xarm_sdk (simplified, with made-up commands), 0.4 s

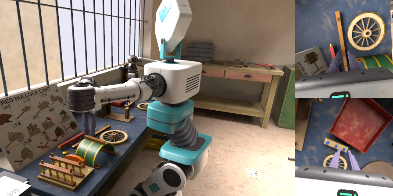R 471 -202 884, 0 0 -100, 48 -88 0, 28. L 319 338 835, 0 0 -100, -100 -10 0, 31. Base. Camera -435 970 1334, 52 -80 -31, -83 -56 4
right.set_servo_cartesian([471.4, -202.1, 884.2, -180.0, -0.1, 28.9])
right.set_gripper_position(186)
left.set_servo_cartesian([318.5, 338.4, 834.8, -179.8, -0.3, -84.4])
left.set_gripper_position(204)
base.move(0.0, 0.0, 0.0)

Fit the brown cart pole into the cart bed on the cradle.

right.set_servo_cartesian([471.4, -202.2, 884.2, -180.0, -0.1, 28.9])
left.set_servo_cartesian([318.9, 339.2, 814.9, -179.7, -0.3, -84.4])
